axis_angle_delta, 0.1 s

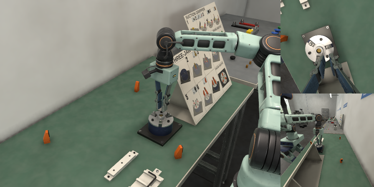R 466 -137 951, 0 1 -100, 100 -7 0, 16. Base. Camera -5 614 1573, 51 -67 -54, -79 -61 0

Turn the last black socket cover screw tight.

position: -0.1 0.0 0.0; rotation: 0.00 0.00 1.00 25.5
base: 0.0 0.0 0.0
